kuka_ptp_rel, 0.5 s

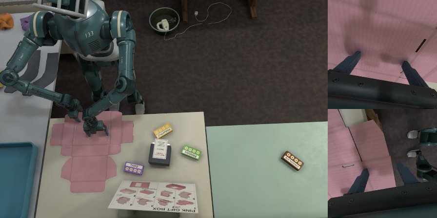R joints 81 30 -123 105 66 -55 -9, 383 -123 13, 6 2 -100, -100 -7 -6, 70. L joints 80 6 -120 73 72 -55 84, 509 18 17, 25 2 -97, -8 100 0, 104. Torso joints 469. Base. Camera 917 528 1512, -36 -7 -93, -4 100 -5

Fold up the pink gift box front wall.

R: PTP_REL {A1 -0.68, A2 0.52, A3 -2.02, A4 4.00, A5 -20.04, A6 -0.33, A7 14.50}
R: GRIP(70.0)
L: PTP_REL {A1 -4.80, A2 -2.95, A3 6.17, A4 -15.80, A5 15.66, A6 -5.81, A7 -20.99}
L: GRIP(104.0)
